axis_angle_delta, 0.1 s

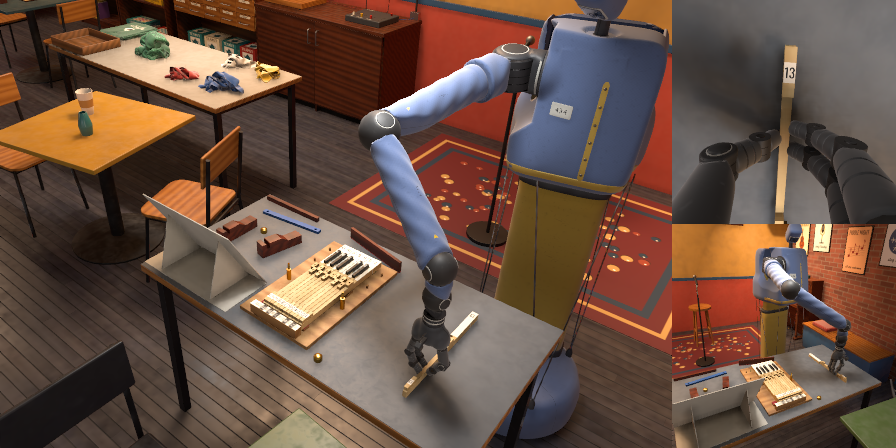R 809 -196 30, 0 0 -100, -21 -98 0, 6, tips 0 -14 176, 15 14 178, -15 14 178. Base. Camera 1999 87 1293, -75 -37 -55, -45 89 2

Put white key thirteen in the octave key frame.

position: 0.0 0.0 1.6; gripper: 0.0; thumb: 0.0 2.4 -1.2; index: 0.0 -1.7 -0.7; middle: 0.0 -2.0 -0.9
